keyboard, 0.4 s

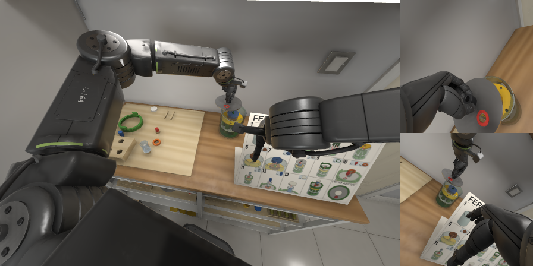R 169 317 228, 0 100 0, 41 0 91, 81, tips 13 -10 103, 18 89 104, 3 90 105, -11 90 102, -24 88 86. L 129 348 495, 0 100 -1, -51 0 -86, 13, tips 12 -26 104, 20 -52 105, 4 -51 104, -8 -36 47, -18 -35 43. Base. Head 24 49. Camera 1423, 0 76 65, 100 0 0

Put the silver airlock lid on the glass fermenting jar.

R> d1 L> d22 f27 w1 q9 x13
